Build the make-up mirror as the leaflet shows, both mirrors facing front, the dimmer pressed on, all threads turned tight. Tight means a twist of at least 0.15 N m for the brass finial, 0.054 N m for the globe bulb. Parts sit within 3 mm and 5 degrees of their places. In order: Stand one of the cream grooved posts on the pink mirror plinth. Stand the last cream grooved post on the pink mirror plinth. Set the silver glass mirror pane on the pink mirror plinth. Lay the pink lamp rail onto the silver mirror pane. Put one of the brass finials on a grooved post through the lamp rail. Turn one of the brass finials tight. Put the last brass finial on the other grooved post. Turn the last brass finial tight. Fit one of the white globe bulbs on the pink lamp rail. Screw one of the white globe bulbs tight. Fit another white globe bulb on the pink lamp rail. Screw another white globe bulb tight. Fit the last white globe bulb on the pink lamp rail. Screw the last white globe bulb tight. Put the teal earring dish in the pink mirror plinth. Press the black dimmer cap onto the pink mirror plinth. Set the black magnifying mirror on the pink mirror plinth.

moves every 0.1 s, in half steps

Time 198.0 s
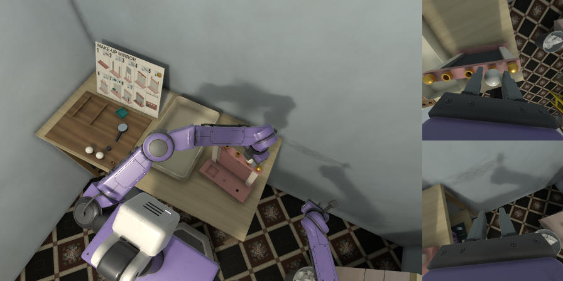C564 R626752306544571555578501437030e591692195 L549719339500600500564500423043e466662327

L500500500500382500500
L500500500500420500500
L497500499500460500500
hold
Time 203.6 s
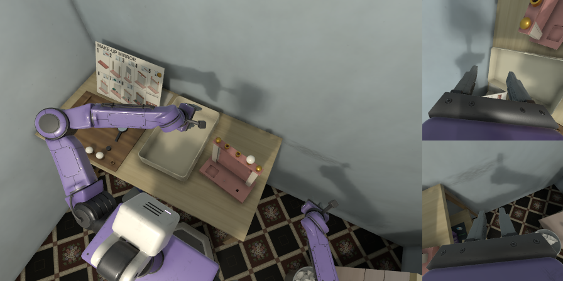C564 R626752306544571555578501437030e591692195 L491699378535577554462564433065e385657339

L359538543474432450500
L359542539471432452500
L358546533469434453500
L358550525468434456500
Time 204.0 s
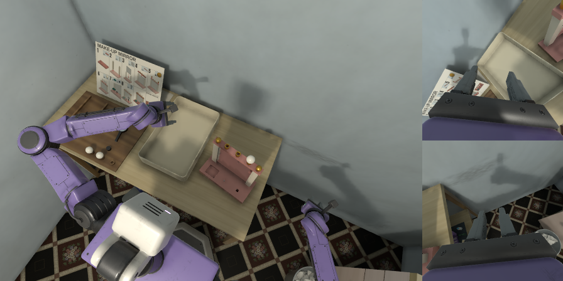C564 R626752306544571555578501437030e591692195 L463706386535574557519554418065e364676330

L357556519465434458500
L356558510462434462500
L357562503460434465500e455610413
L357564491459434468500
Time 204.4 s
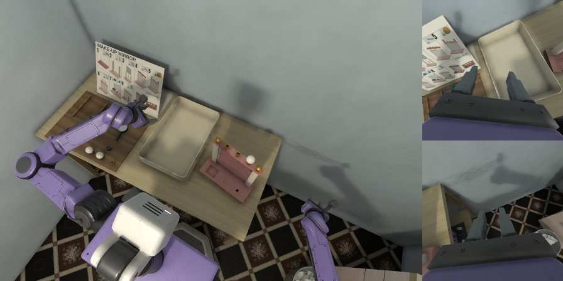C564 R626752306544571555578501437030e591692195 L438716388533578554561526425065e352698316

L358568484458432471500
L359570474458432475500
L362572468456434479500
L364576460456434484500
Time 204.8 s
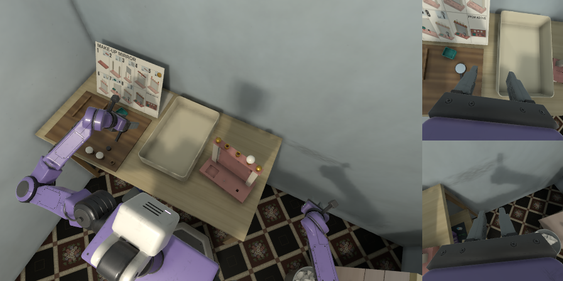C564 R626752306544571555578501437030e591692195 L414728385527585546588497453065e349713300

L368578453455434489500
L369580448455434493500
L373584443454434496500
L379590440454434503500
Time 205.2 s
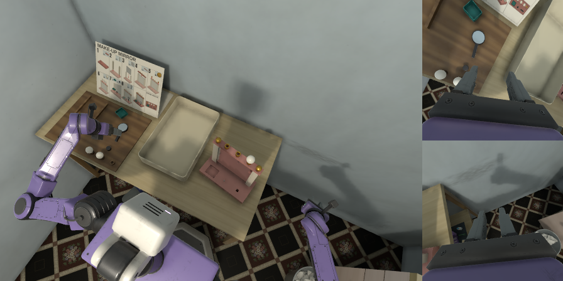C564 R626752306544571555578501437030e591692195 L391742376518593531598483493065e349717286

L387594438452436509500
L401590443454442512500
L417580451460450514500
L439562466468462513500
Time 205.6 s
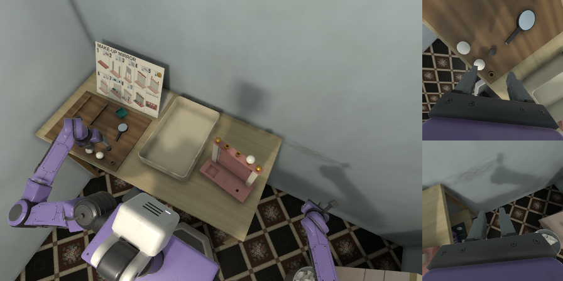C564 R626752306544571555578501437030e591692195 L374757366506599510594492532065e348715281

L459544477478474510500
L479524487488486507500
hold
hold
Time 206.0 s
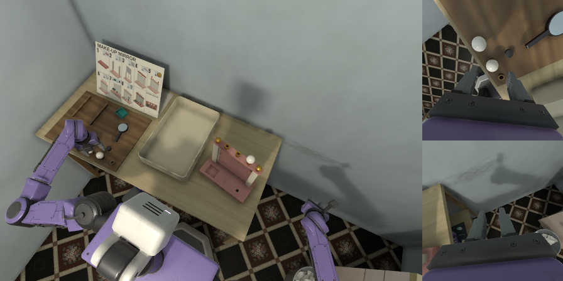C564 R626752306544571555578501437030e591692195 L368763363500600501590499543065e347713282

hold
hold
L500508500
L500516500
L500530500
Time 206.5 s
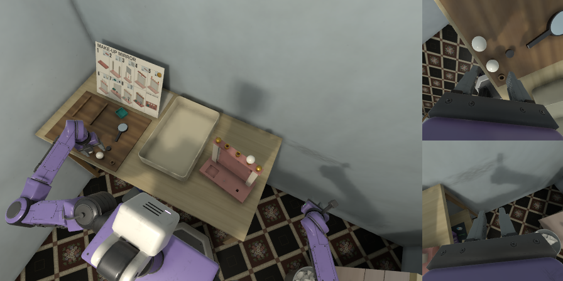C564 R626752306544571555578501437030e591692195 L368764363500600500590500543065e347714282

L500538500500502500500
L502548499
L500550500
L500546500
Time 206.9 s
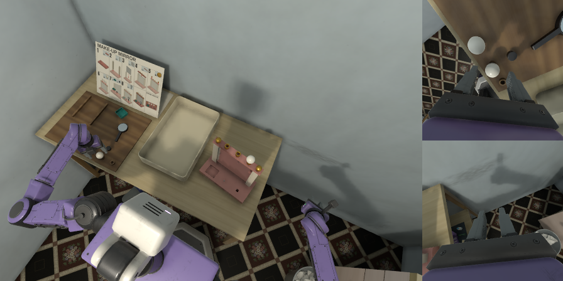C564 R626752306544571555578501437030e591692195 L369771363500600500591500542065e348716282

L500538500
L501528497
L499520498
L500510500
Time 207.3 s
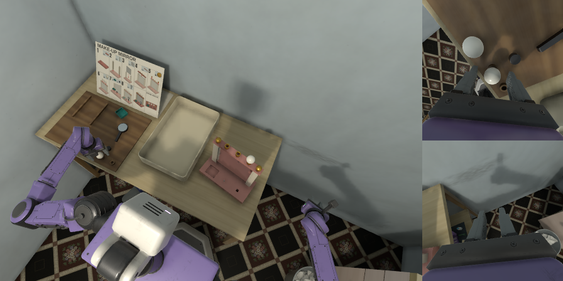C564 R626752306544571555578501437030e591692195 L369777363500600500591500542065e349718281

hold
hold
L500500500500500500467
hold
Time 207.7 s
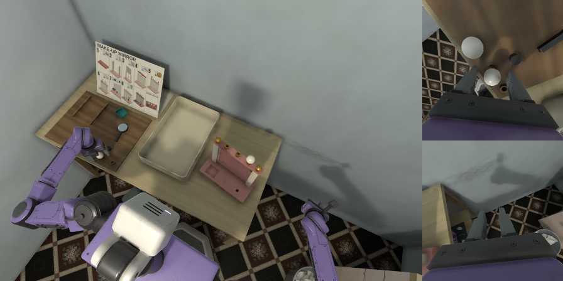C564 R626752306544571555578501437030e591692195 L369778363500600500591500542063e349718281

hold
hold
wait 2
L500492500
L500482500
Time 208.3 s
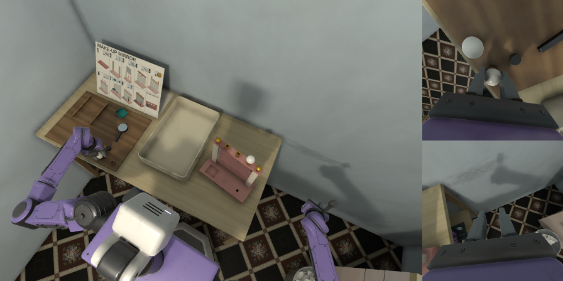C564 R626752306544571555578501437030e591692195 L369778363500600500591500543034e349718281

L503460501502498499500
L507438501503496498500
L516410505507490496500
L527388508510486494500
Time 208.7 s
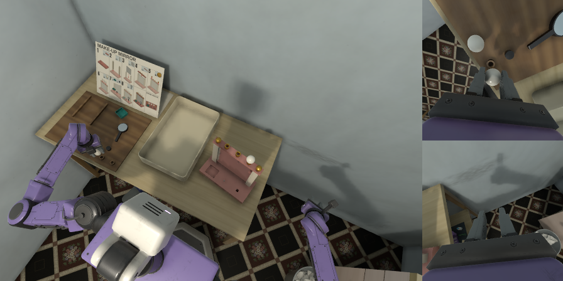C564 R626752306544571555578501437030e591692195 L370768363501600502589498545034e348716281

L544370512513480490500
L556362517516476488500
L571362520518474487500
L581366521519472485500
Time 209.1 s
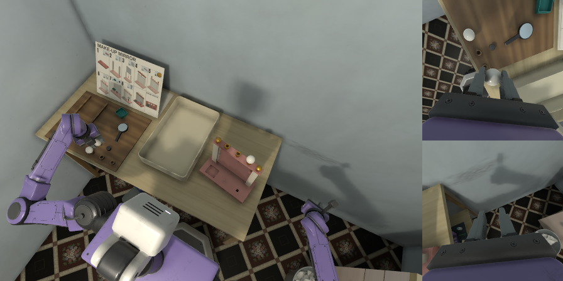C564 R626752306544571555578501437030e591692195 L380742366507599514581487557034e347714283

L594374520517472486500
L603380520516472484500
L614390518516472484500
L621398514513470483500
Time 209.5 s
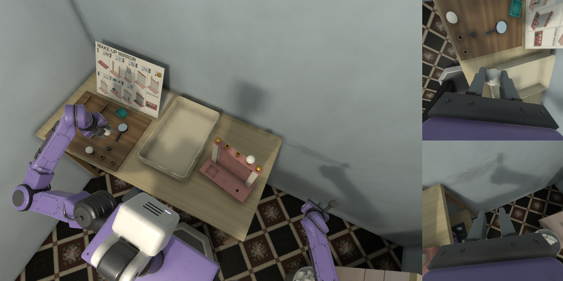C564 R626752306544571555578501437030e591692195 L396724369512596524570475567034e348712295

L628408510512470481500
L635416506511472482500
L639428502509472483500
L641436498507472484500
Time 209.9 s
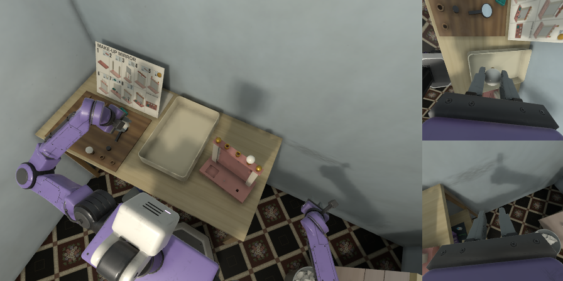C564 R626752306544571555578500437030e591692195 L422707370516593534552463577034e351702313

L646444493505472484500
L650452488502474483500
L652460485498474485500e564356565
L656468483497474486500
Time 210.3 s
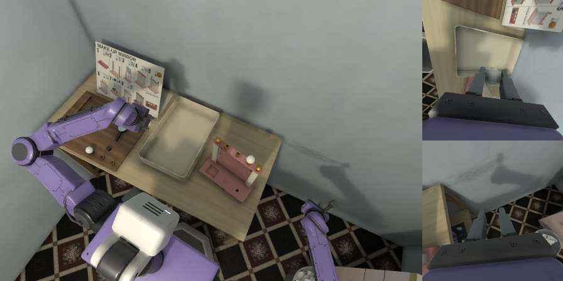C564 R626752306544571555578500437030e591692195 L444699369517591537537459583034e359678326

L658476479494472485500
L657484477492472486500
L656490476490472487500
L657496473488474491500
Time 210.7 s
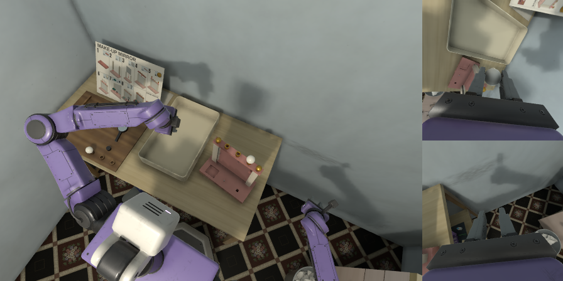C564 R626752306544571555578501437030e591692195 L475695364517592536517461591034e380658336

L656504471485472490500
L657510468482470492500
L653518466480468493500
L652524464477466497500
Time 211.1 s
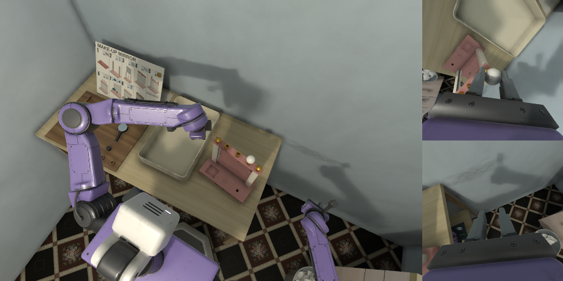C564 R626752306544571555578501437030e591692195 L502697358513595529498471596034e407650342

L648532462474464499500
L646540461470460503500
L634550461468458504500
L617556463467458507500
